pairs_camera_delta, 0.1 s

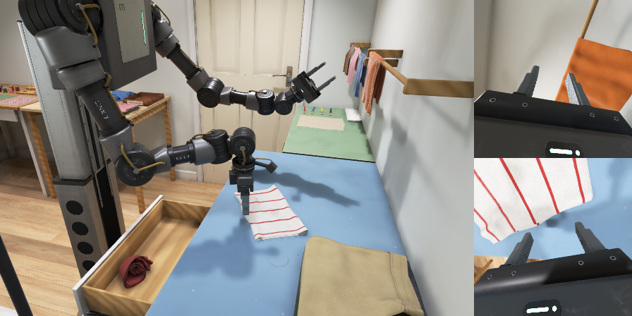R 25 143 963, 3 91 42, 5 42 -91, 79. L 323 -308 1086, 63 -42 -65, 61 79 9, 51. Base. Camera 1410, 0 -91 -42

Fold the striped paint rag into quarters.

R: position x=-3 y=-1 z=+0 rotation rx=+0.0 ry=+0.0 rz=-0.1 | L: position x=-3 y=-2 z=+0 rotation rx=+0.0 ry=+0.1 rz=-0.1 | base forward=+44 left=+2 turn_left=+4.8
